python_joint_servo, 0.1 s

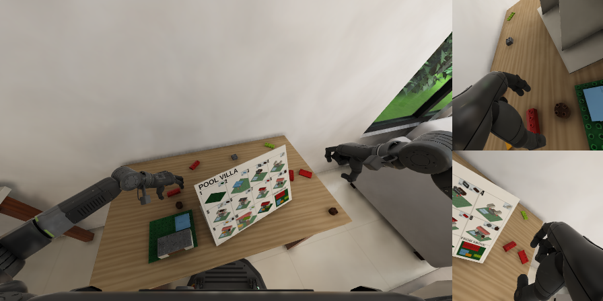R joints -12 73 20 126 71 -69 15, 372 -369 310, 0 1 -100, 97 26 1, 32, tips 15 14 108, 15 80 110, 6 43 74, -10 40 66, -21 39 59. L joints 23 58 -45 103 70 -46 -23, 404 249 94, 0 0 -100, -64 77 0, 79, tips 15 1 124, 24 -94 126, 6 -94 125, -10 -40 66, -21 -39 60. Torso joints 376. Base. Head 0 47. Camera 70 -1 728, 68 0 -73, 0 -100 0
right.servo_j([-0.207, 1.276, 0.351, 2.191, 1.247, -1.210, 0.264])
right.gripper.move(0.032)
right.move_thumb(0.015, 0.014, 0.108)
right.move_index(0.015, 0.080, 0.110)
right.move_middle(0.006, 0.043, 0.074)
right.move_ring(-0.010, 0.040, 0.066)
right.move_little(-0.021, 0.039, 0.059)
left.servo_j([0.396, 1.004, -0.785, 1.793, 1.222, -0.799, -0.394])
left.gripper.move(0.079)
left.move_thumb(0.015, 0.001, 0.124)
left.move_index(0.024, -0.094, 0.126)
left.move_middle(0.006, -0.094, 0.125)
left.move_ring(-0.010, -0.040, 0.066)
left.move_little(-0.021, -0.039, 0.060)
torso.move(0.376)
base.move(0.000, 0.000, 0.000)
head.move(0.000, 0.820)

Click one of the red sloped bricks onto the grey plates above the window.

right.gripper.move(0.033)
right.move_index(0.015, 0.079, 0.110)
right.move_middle(0.006, 0.044, 0.074)
right.move_little(-0.021, 0.039, 0.060)
left.servo_j([0.486, 0.929, -0.811, 1.586, 1.431, -0.872, -0.761])
left.gripper.move(0.080)
left.move_little(-0.022, -0.039, 0.059)
